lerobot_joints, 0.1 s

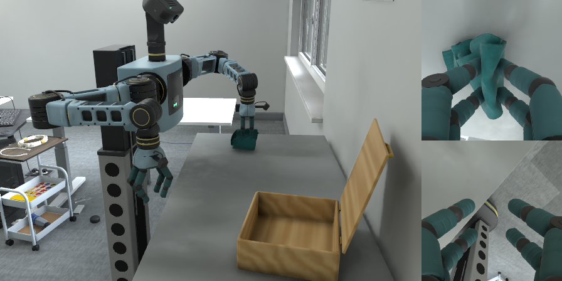R joints 92 143 -89 140 -89 93 -48, 170 -466 141, 0 0 -100, -70 -71 0, 33, tips 19 -25 131, 19 25 131, -19 24 131, -19 -24 131. L joints 92 73 -101 134 -99 90 -22, 346 268 92, -1 14 -99, 12 -98 -14, 5, tips 18 8 133, 19 -12 133, -19 -11 133, -19 12 133. Torso joints 665. Base. Camera 530 -1436 639, -19 93 -32, 98 19 -1
{"right_j1.pos": 92.0, "right_j2.pos": 143.3, "right_j3.pos": -88.7, "right_j4.pos": 140.5, "right_j5.pos": -89.1, "right_j6.pos": 92.8, "right_j7.pos": -48.3, "right_grip.pos": 30, "right_thumb_x.pos": 19.0, "right_thumb_y.pos": -24.6, "right_thumb_z.pos": 131.1, "right_index_x.pos": 18.6, "right_index_y.pos": 24.5, "right_index_z.pos": 131.1, "right_middle_x.pos": -18.6, "right_middle_y.pos": 24.0, "right_middle_z.pos": 130.6, "right_ring_x.pos": -18.6, "right_ring_y.pos": -24.2, "right_ring_z.pos": 131.0, "left_j1.pos": 91.6, "left_j2.pos": 72.8, "left_j3.pos": -100.8, "left_j4.pos": 133.8, "left_j5.pos": -99.5, "left_j6.pos": 90.0, "left_j7.pos": -21.7, "left_grip.pos": 4, "left_thumb_x.pos": 18.4, "left_thumb_y.pos": 8.4, "left_thumb_z.pos": 132.7, "left_index_x.pos": 18.6, "left_index_y.pos": -12.4, "left_index_z.pos": 132.9, "left_middle_x.pos": -18.6, "left_middle_y.pos": -10.7, "left_middle_z.pos": 133.0, "left_ring_x.pos": -18.6, "left_ring_y.pos": 11.7, "left_ring_z.pos": 132.9, "t1.pos": 664.7, "forward.pos": 0.0, "left.pos": 0.0, "turn_left.pos": 0.0}

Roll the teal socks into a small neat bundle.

{"right_j1.pos": 92.0, "right_j2.pos": 143.3, "right_j3.pos": -88.7, "right_j4.pos": 140.5, "right_j5.pos": -89.1, "right_j6.pos": 92.8, "right_j7.pos": -48.3, "right_grip.pos": 30, "right_thumb_x.pos": 19.0, "right_thumb_y.pos": -25.4, "right_thumb_z.pos": 131.2, "right_index_x.pos": 18.6, "right_index_y.pos": 24.4, "right_index_z.pos": 131.1, "right_middle_x.pos": -18.6, "right_middle_y.pos": 24.6, "right_middle_z.pos": 130.7, "right_ring_x.pos": -18.6, "right_ring_y.pos": -24.5, "right_ring_z.pos": 131.0, "left_j1.pos": 91.1, "left_j2.pos": 89.7, "left_j3.pos": -99.5, "left_j4.pos": 135.5, "left_j5.pos": -95.1, "left_j6.pos": 81.9, "left_j7.pos": -30.7, "left_grip.pos": 0, "left_thumb_x.pos": 18.4, "left_thumb_y.pos": -6.1, "left_thumb_z.pos": 125.6, "left_index_x.pos": 18.6, "left_index_y.pos": 8.6, "left_index_z.pos": 122.8, "left_middle_x.pos": -18.6, "left_middle_y.pos": 8.3, "left_middle_z.pos": 122.4, "left_ring_x.pos": -18.6, "left_ring_y.pos": -8.2, "left_ring_z.pos": 122.5, "t1.pos": 664.7, "forward.pos": 0.1, "left.pos": -0.1, "turn_left.pos": 0.0}
